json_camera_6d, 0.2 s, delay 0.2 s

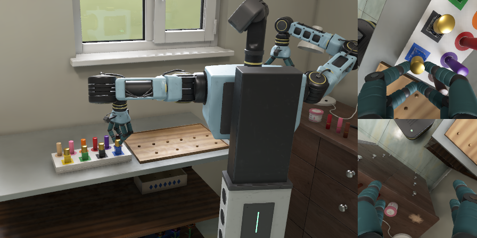R 446 -200 1732, -3 93 36, -88 -20 44, 112, tips 19 -66 131, 19 66 131, -19 66 131, -19 -66 131. L -247 86 1634, -3 94 35, -83 -22 51, 16, tips 19 16 130, 19 -16 130, -19 -6 127, -19 5 127. Base. Camera 1552, 3 -93 -36
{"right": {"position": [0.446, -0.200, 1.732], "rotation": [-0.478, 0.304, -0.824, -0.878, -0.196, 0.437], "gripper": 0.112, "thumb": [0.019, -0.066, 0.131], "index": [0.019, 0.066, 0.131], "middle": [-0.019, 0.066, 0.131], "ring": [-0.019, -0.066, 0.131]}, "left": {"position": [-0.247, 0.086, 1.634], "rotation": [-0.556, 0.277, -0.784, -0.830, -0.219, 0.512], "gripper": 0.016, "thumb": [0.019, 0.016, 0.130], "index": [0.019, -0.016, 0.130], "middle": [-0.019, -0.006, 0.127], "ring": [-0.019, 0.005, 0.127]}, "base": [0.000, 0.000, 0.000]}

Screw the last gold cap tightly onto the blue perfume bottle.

{"right": {"position": [0.446, -0.200, 1.732], "rotation": [-0.478, 0.304, -0.824, -0.878, -0.196, 0.437], "gripper": 0.112, "thumb": [0.019, -0.066, 0.131], "index": [0.019, 0.066, 0.131], "middle": [-0.019, 0.066, 0.131], "ring": [-0.019, -0.066, 0.131]}, "left": {"position": [-0.239, 0.092, 1.621], "rotation": [-0.994, 0.006, -0.112, -0.107, -0.353, 0.930], "gripper": 0.001, "thumb": [0.019, 0.002, 0.125], "index": [0.019, 0.006, 0.120], "middle": [-0.019, 0.004, 0.122], "ring": [-0.019, -0.004, 0.122]}, "base": [0.000, 0.000, 0.000]}
